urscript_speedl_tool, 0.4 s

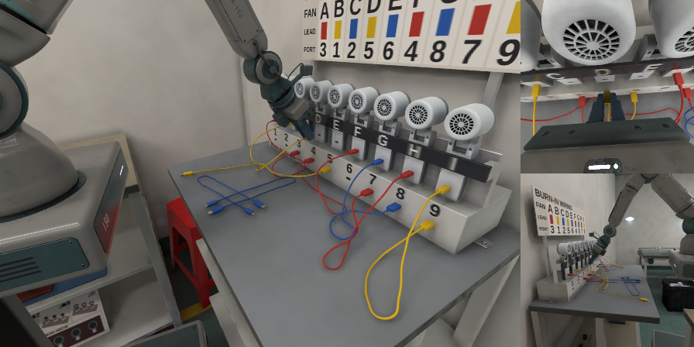R 112 250 690, 50 82 27, 48 0 -88, 11. Camera 1173, -3 46 88, 100 7 0

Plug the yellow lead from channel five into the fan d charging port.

speedl(in_tool([0.008, 0.001, 0.008, 0.00, 0.00, 0.00]), a=5)
rq_move(255)
